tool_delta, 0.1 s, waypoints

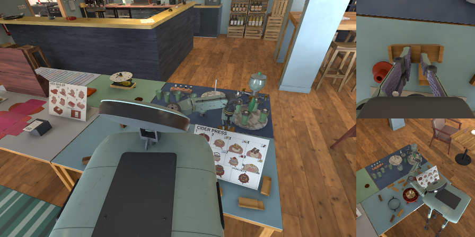R 298 850 972, 3 99 16, 97 1 -24, 19. Base. Camera 952, -2 62 79, 100 4 0

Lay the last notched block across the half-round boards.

R468501461499499500481 B500500500
